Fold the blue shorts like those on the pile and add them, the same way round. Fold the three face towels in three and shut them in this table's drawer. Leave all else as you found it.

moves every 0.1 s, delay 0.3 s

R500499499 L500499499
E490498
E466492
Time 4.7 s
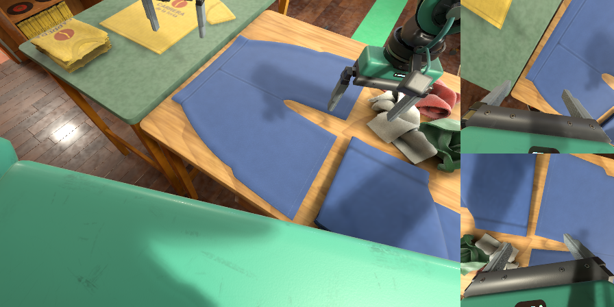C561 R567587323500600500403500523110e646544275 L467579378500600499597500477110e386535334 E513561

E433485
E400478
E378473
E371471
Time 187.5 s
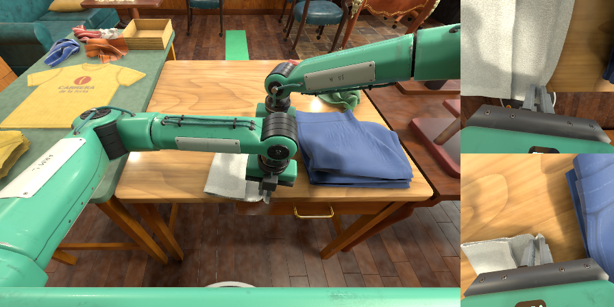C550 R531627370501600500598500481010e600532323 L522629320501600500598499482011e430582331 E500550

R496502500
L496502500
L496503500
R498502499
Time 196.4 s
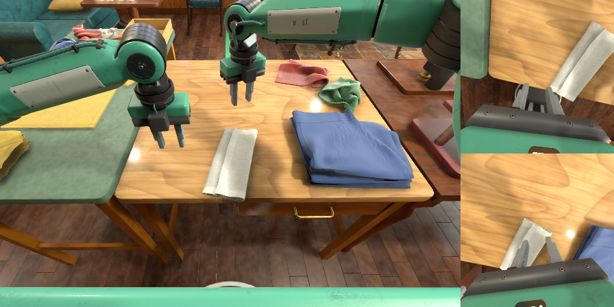C550 R508595380500600501587500549036e584525326 L462595335500600500599500510036e375558312 E500550

R522492501499484500500 L481491507500495500500
R523492501500484500500 L480491507500495500500
R525492501500484500500 L479491508500496500500
R525492502500484500500e515499494 L478491509500496501500
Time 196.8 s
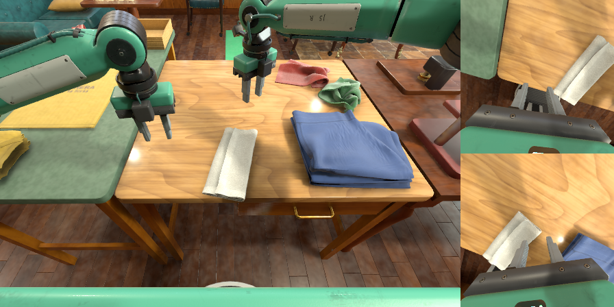C550 R516592381500600500572500569039e591526325 L454591338500600500599500517039e369557308 E500550

R525493502500484500500 L477490509500495501500e488493488
R527492502500484500500 L476490509501495500500e487490486
R528492501500484500500 L475490509501495500500e489491487
R528491501500484500500 L475490509500495500500
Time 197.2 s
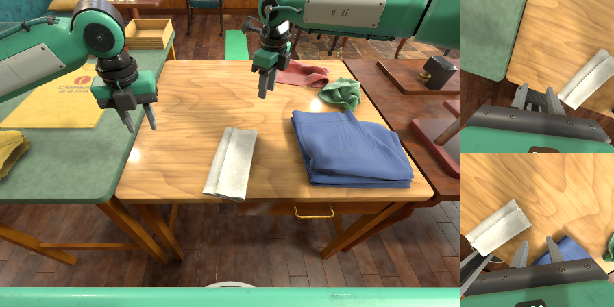C550 R528589382500600500551500586039e598525322 L443587343500600500597500525039e364555302 E500550

R529492502500484500500 L474491510500496500500
R528492503500484500500 L475491510500496500500
R523494502500487500500 L479492508500496501500
R517495501500491500500 L485494505500497501500
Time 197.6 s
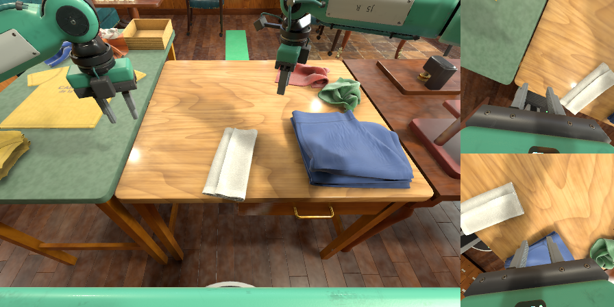C550 R539586384500600500532500595039e607526318 L433584347500600500595500530039e359553296 E500550

R509497500500495500500 L492496502
L498498500
hold
hold
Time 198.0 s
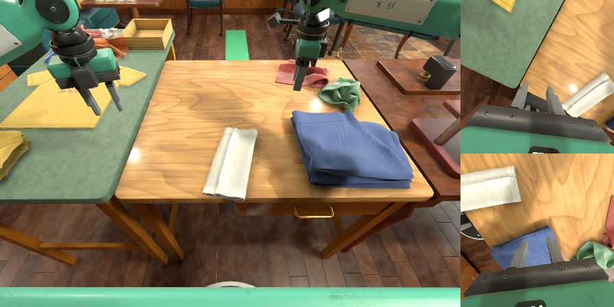C550 R546584385500600500517500599039e611527316 L426582349500600500594500534039e357552294 E500550

hold
R501499498
B504494500
R501499499 B511485500
B519474501
B526464501
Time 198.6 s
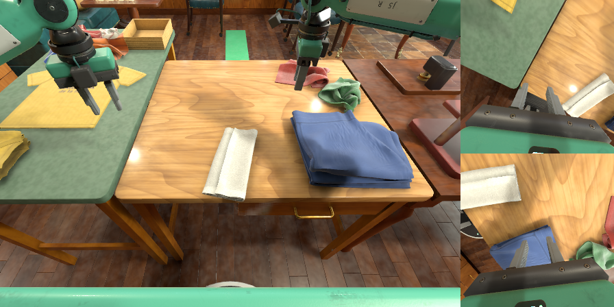C550 R547584385500600500517500599039e612527317 L427582350500600500594500534039e358552294 E500550

B531456501
R502500499500500500500 B535452500
R500498498 B537449500
B536450501
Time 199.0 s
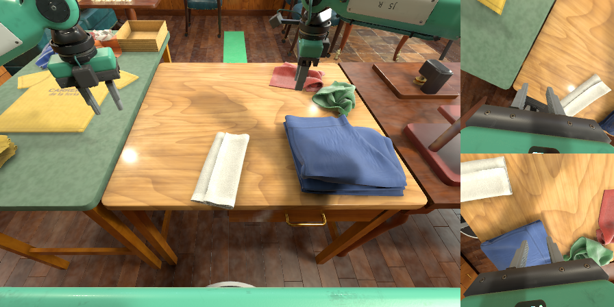C550 R547584385500600500517500598039e614527318 L427582350500600500594500534039e361552296 E500550

B534453501
B530458500
B525465500
B518475501
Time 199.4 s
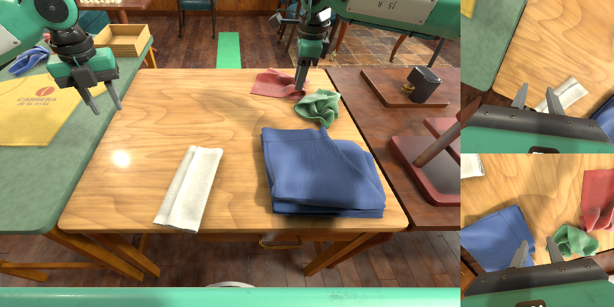C550 R546584384500600500517500599039e610527316 L426582349499600500594501534039e357552293 E500550

B511486500
hold
hold
hold
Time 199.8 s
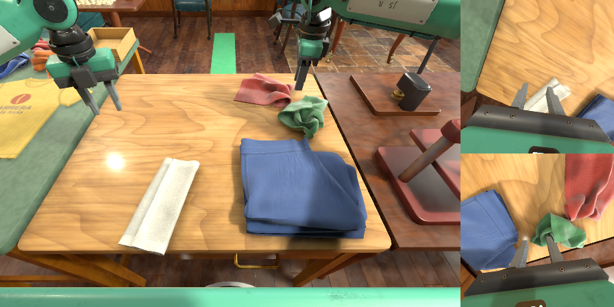C551 R546584384500600500517500599039e610527315 L426582349499600500594501534039e356552293 E500550

hold
hold
hold
hold
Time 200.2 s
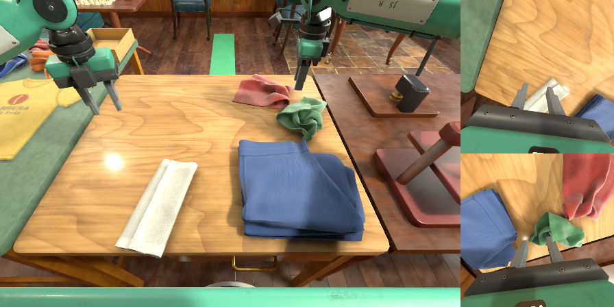C550 R546584385500600500517500598039e611527316 L426582349500600500594500534039e357552294 E500550

hold
E495495
E481481
E467467
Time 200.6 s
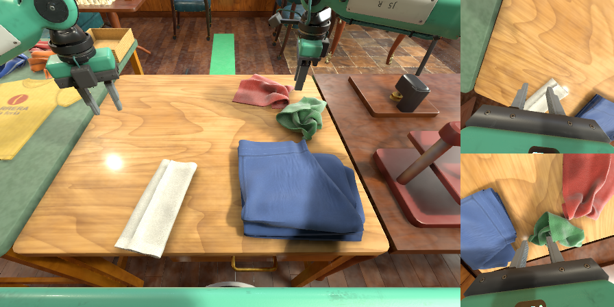C550 R546584385500600500517500599039e611527316 L426582349499600500594501534039e357552294 E500550

E466467
hold
hold
hold
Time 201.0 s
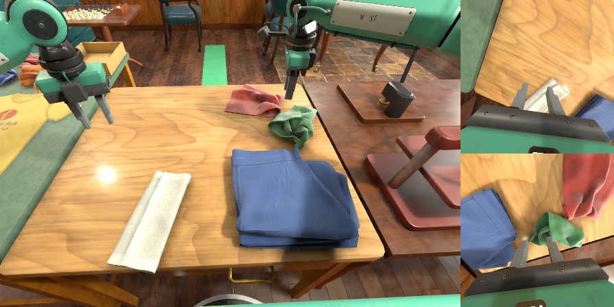C546 R533586387500600500509500600039e603529324 L417583342499600500591501542039e352554281 E495545

hold
hold
hold
hold
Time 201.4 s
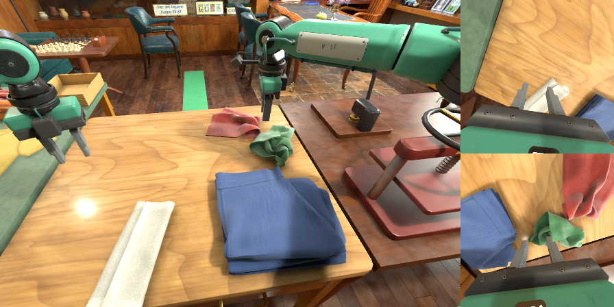C543 R524587388500600500503500600039e598530329 L410585336499600500588501547039e349555272 E492542

R504503497500503500500
R508508495500507500497
R512512493500512500500
R514515492500515500500
R515516492500516500500
R514516492500516500496
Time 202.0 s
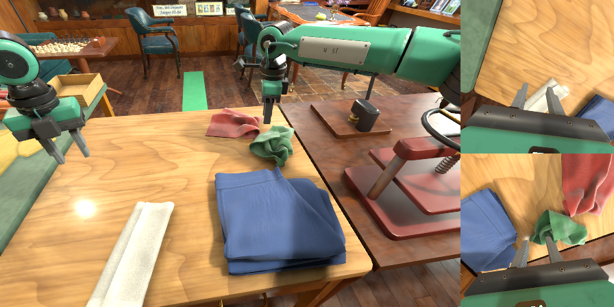C543 R527590387500600500513500599036e601531328 L410585336499600500588501547039e350555272 E492542

R513516492500516500500
R512516492500516500500
R510515493500516500500
R508514494500516500497
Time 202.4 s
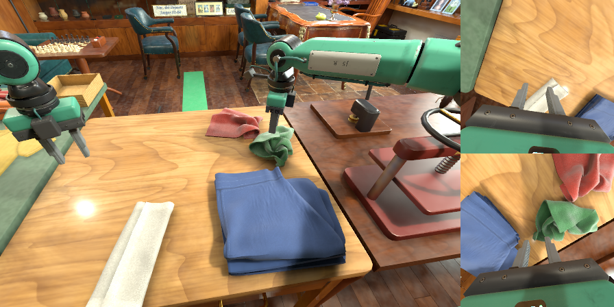C543 R533598384500600500537500593032e607533326 L410585336499600500588501547039e349555272 E492542

R508517494500516500500e504504499
R508521494500515500500
R508523494500515500500
R507523494501515500497
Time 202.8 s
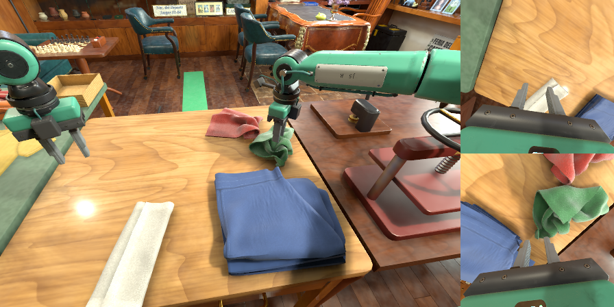C543 R537606381500600500560500580029e610535325 L410585336499600500588501547039e349555272 E492542

R505518496501513500500
R503512497500509500500
R501505499500505500500
hold
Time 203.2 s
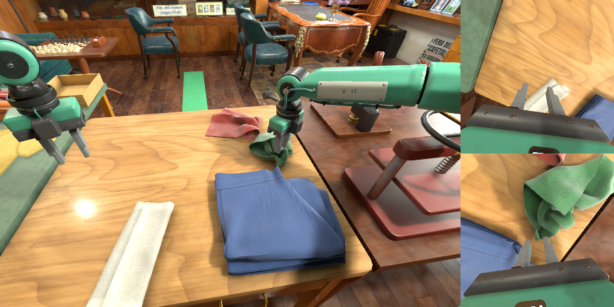C543 R539615379500600500574500567026e612539324 L410585336499600500588501547039e349555272 E492542

R500499499
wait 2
R501501498
R501504498500499500497
R501508497500498500500
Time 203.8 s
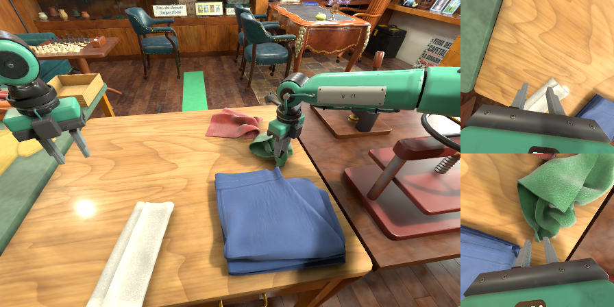C543 R539616379500600500577500564026e612539325 L410585336499600500588501547039e349555272 E492542

R502510497500498500500
R502511497500498500500
R501511498500498500500
R500511499
